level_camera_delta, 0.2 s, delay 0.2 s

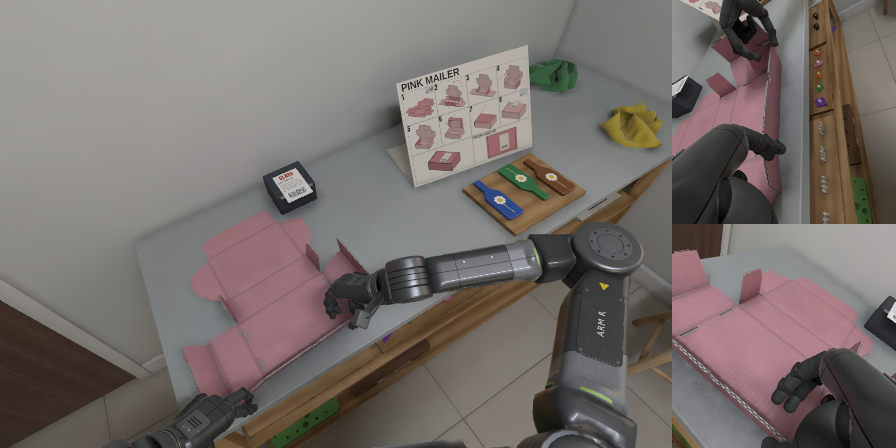R -41 729 320, -16 97 -20, -76 1 65, 30, tips 15 24 124, 24 69 126, 7 69 125, -10 40 66, -22 39 60. L -249 729 107, 0 100 0, -55 0 -83, 96, tips 15 12 123, 23 -104 125, 6 -106 125, -10 -41 66, -21 -39 59. Base. Camera 1561, -6 78 62, 100 8 0

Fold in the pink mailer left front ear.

R500526500500500500485t500507500i500491500m500492500r500500500l500500500 L500500500t500500500i500498500m500500500r500500500l500500500 B500500500
